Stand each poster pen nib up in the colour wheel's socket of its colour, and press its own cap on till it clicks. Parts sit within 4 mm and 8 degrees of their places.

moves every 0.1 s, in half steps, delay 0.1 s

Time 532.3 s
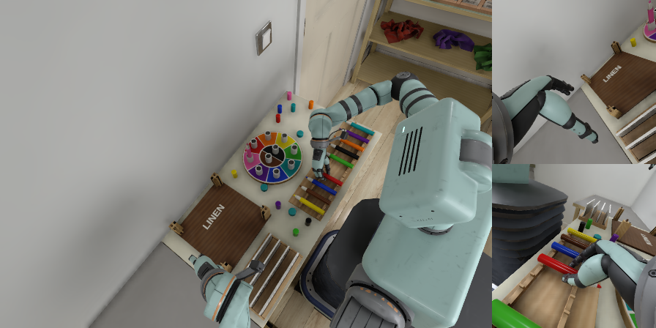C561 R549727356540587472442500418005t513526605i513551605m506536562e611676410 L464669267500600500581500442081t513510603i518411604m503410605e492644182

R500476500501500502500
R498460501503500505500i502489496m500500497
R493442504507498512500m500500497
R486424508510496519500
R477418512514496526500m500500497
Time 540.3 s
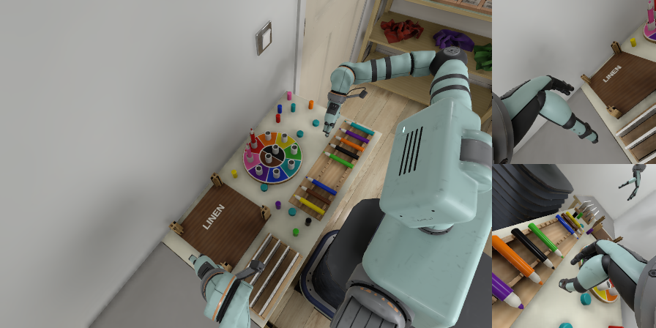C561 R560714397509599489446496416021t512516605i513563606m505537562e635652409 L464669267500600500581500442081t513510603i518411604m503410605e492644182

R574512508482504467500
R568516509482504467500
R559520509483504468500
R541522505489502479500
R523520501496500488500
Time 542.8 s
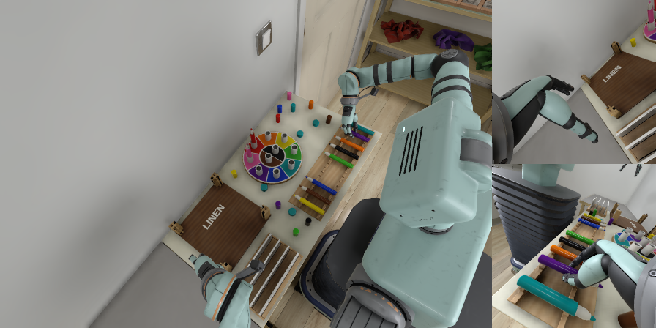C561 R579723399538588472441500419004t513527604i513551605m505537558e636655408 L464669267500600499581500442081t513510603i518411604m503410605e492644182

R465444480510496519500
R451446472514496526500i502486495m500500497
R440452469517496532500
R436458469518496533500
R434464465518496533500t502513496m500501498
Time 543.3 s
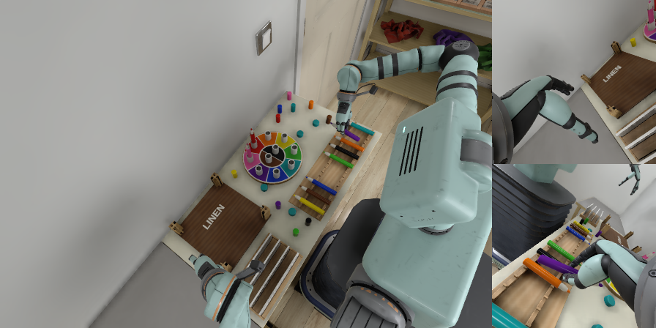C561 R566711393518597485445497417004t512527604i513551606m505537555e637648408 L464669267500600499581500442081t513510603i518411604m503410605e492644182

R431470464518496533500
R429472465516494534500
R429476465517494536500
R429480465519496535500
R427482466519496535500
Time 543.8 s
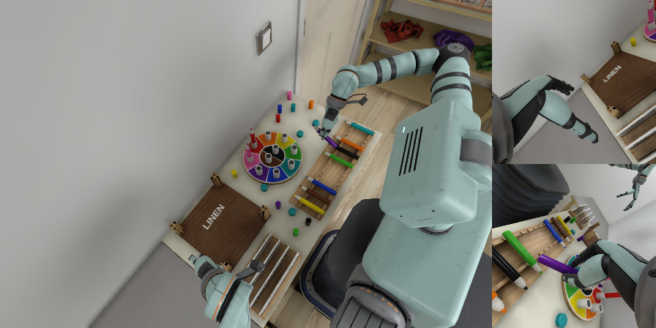C561 R546704384487599502450495413005t513527604i513551606m505538553e634651409 L464669267500600499581500442081t513510603i518411604m503410605e492644182

R426484465516494534500
R426486465516494534500
R425488465519496535500
R425490465519496535500
R425492465519494535500
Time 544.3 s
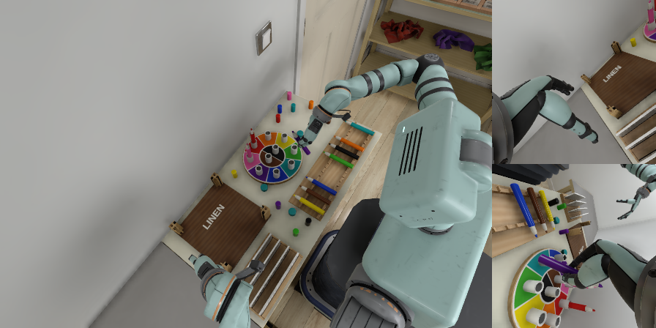C561 R522700375453586518457495410005t513527604i513551606m505538553e619663412 L464669267500600499581500442081t513510603i518411604m503410605e492644182

R426494467519494535500
R426498467519496535500
R424502468519496535500
R425504470518494533500
R429510473517496532500
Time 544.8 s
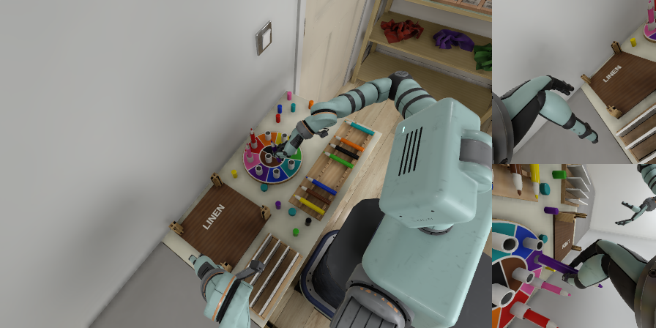C561 R500700366428563528463498407005t513527604i513551606m505538553e603678409 L464669267500600499581500442081t513510603i518411604m503410605e492644182

R435516476515496528500e452552474
R453520484510498519500e465536478
R471518493506500511500
R487510498503500505500
hold
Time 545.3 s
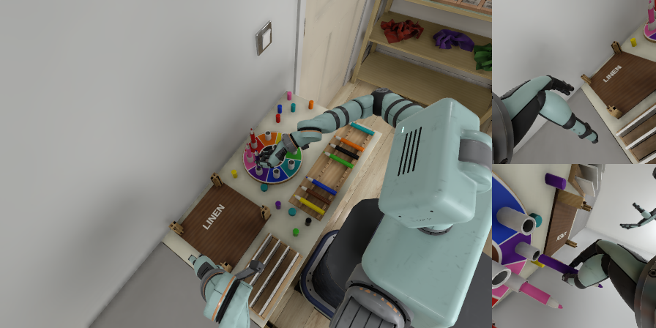C561 R488704363418549531464500407005t513527604i513551606m505538553e596687404 L463669267500600500581500442081t513510603i518411604m503410605e492644182

hold
hold
R502498499
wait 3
R503500501
R502502499497500499500
R502506499
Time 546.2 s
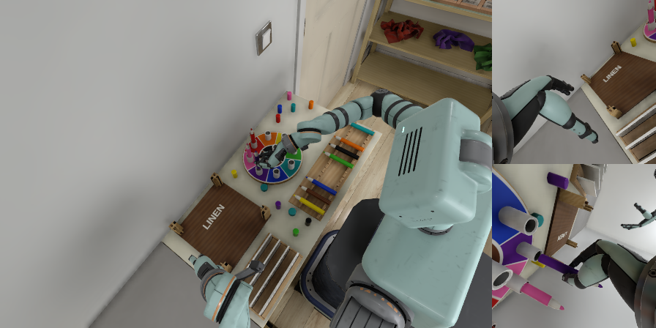C561 R488704363418549531464499407005t513527604i513551606m505538553e596688403 L464669267500600500581500442081t513510603i518411604m503410605e492644182

R502508499
R504508498
R504508500
R503508501
R503508501
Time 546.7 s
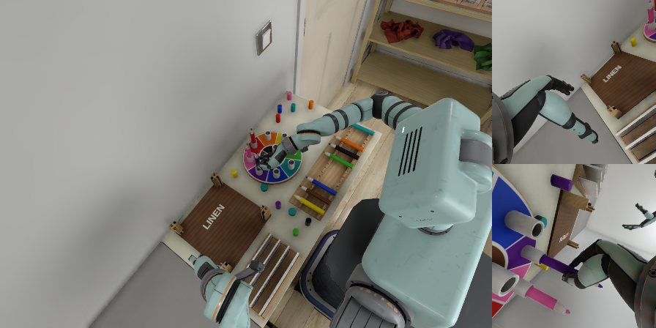C561 R488707363418549530464499407005t513527604i513551606m505538553e596689403 L463669267500600500581500442081t513510603i518411604m503410605e492644182

R503508501
R502508499
R502508499
R502508499
R502508499
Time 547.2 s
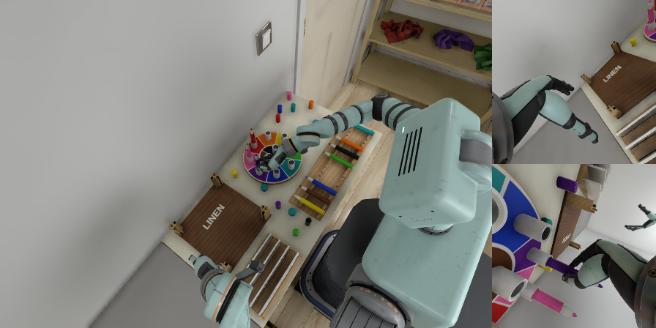C561 R488711363418549530464499407005t513527604i513551606m505538553e597691401 L463669267500600500581500442081t513510603i518411604m503410605e492644182

R502508499
R503508501t500513496
R503508501
R502506499
R502506499
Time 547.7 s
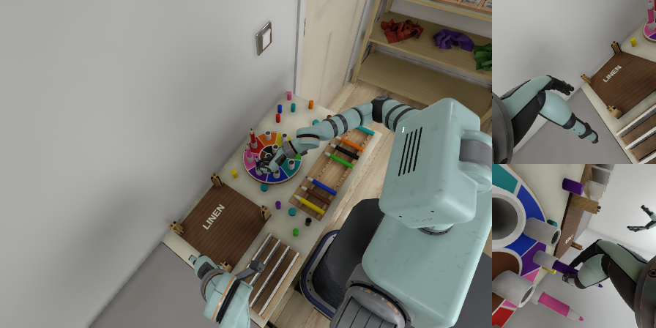C561 R488714363418549530464499407005t512527604i513551606m505538553e597693400 L464669267500600500581500442081t513510603i518411604m503410605e492644182

R504506500
hold
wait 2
Rt500507498i501492497
R502496499t500501500i500499500
Rt500499500i500501500
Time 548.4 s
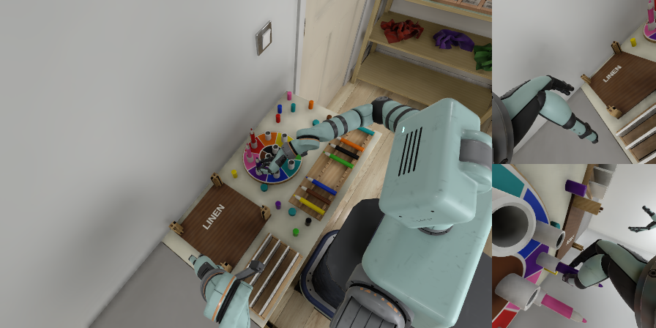C561 R488715363418549530464499407005t512527604i513551606m505538553e598693400 L463669267500600500581500442081t513510603i518411604m503410605e492644182

R504494500t500499500i500501500
R514492497t500498500i500502500e507494505
R528490494t500498500i500502500e517494507
R546488493496500493500t501492500i500508500m500500502
R559482496492502486500t501491500i500510500m500499505
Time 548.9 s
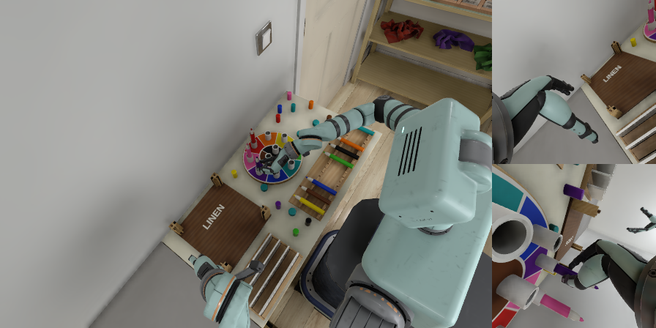C561 R491714362419549531464499407009t512524604i513554606m505538553e600692401 L463669267500600500581500442081t513510603i518411604m503410605e492644182

R570480503488504477500m500499503
R575478512484504470500t500497500m500500505
R574480519482504467500m500500505e540430533
R572482525479504466500e541424530
R572484529481504465500
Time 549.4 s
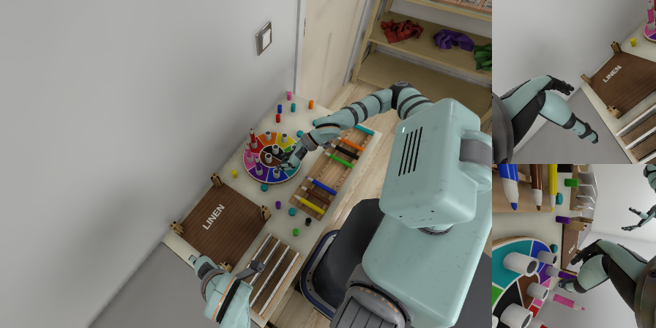C561 R510710364433570526461497408022t513516605i513564606m505537559e612681408 L464669267500600500581500442081t513510603i518411604m503410605e492644182

R571486530481504465500m500500501
R572486532482506467500
R572488532482506467500
R572492532481504465500
R572494532481504465500
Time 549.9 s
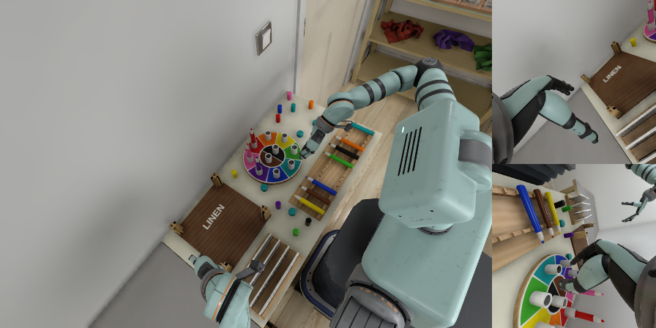C561 R532707373463592513454494411022t513516605i513564606m505537562e627660411 L464669267500600500581500442081t513510603i518411604m503410605e492644182

R570494533481506465500m500500501
R570496533481506465500
R572498532482504467500
R572500532482504467500
R572502532481506465500
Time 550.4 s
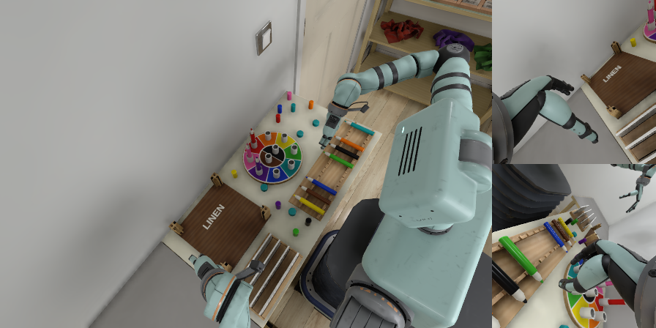C561 R550707380492600499449495414022t513516605i513564606m505537563e635651409 L464669267500600500581500442081t513510603i518411604m503410605e492644182

R570506533481506465500
R567516532482504467500
R563528528482504467500
R546540523481504465500
R529548516483504468500
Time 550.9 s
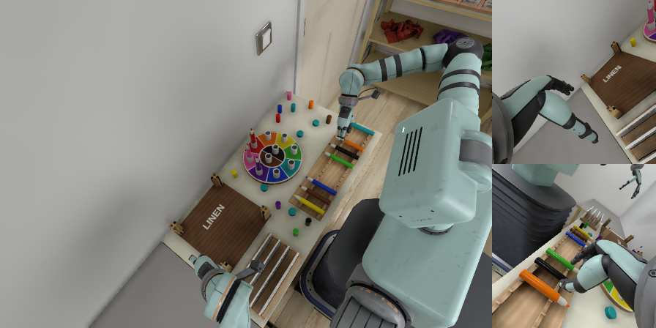C561 R570712388523596481444497417022t513516605i513564606m505537563e638646407 L464669267500600500581500442081t513510603i518411604m503410605e492644182

R515542508489504476500
R505530502495502487500
R502516499497500495500
hold
R502498499
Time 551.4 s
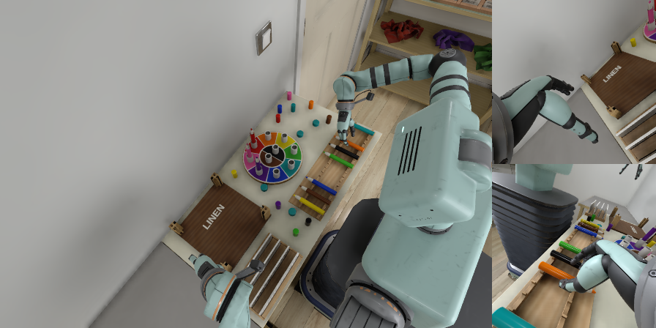C561 R574721391539587471442499419022t513516605i513564606m505537563e634656409 L464669267500600499581500442081t513510603i518411604m503410605e492644182

hold
hold
R503516501t500505500i500493500
R503532501
R502526499t500505500i500493500
R502510499t500504500i500493500
